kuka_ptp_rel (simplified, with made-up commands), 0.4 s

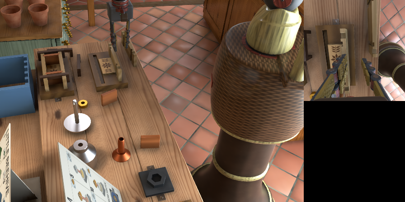R joints 14 25 36 88 0 30 54, 580 -132 125, 0 0 -100, -92 -38 0, 34. Torso joints 383. Base. Camera 362 1116 941, 4 -75 -66, -99 -10 5

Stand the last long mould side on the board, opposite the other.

PTP_REL {A1 7.78, A2 0.31, A3 -0.23, A4 -0.54, A5 0.41, A6 0.47, A7 -9.17}
